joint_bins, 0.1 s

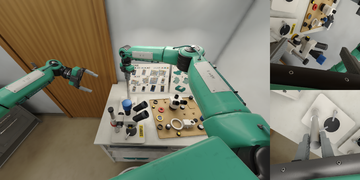R joints 100 23 -105 69 -77 83 105, 727 -149 261, 0 0 -100, -88 -48 0, 21. L joints 81 37 -77 76 -42 78 -150, 646 96 327, -29 -81 -50, 9 -55 83, 110. Torso joints 709. Base. Camera 137 -25 686, 70 -22 -68, -30 -95 0

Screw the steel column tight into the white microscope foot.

128 128 128 128 128 128 128 1 128 128 128 128 128 128 128 255 128 128 128 128
